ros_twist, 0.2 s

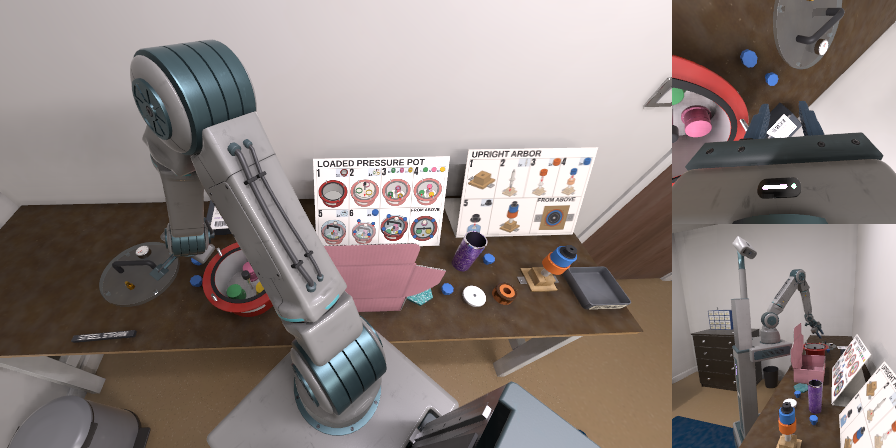R 584 31 176, 61 -2 -79, 75 33 57, 42. Base. Head -47 50. Camera -7 94 821, 43 -47 -77, -73 -68 1

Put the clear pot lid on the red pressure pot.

twist: {linear: {x: 0.236, y: 0.127, z: 0.022}, angular: {x: 0.74, y: -0.04, z: -1.04}}
gripper: {position: 0.042}
cmd_vel: {linear: {x: 0.000, y: 0.000}, angular: {z: 0.00}}
head: {pan: 0.00, tilt: 0.00}
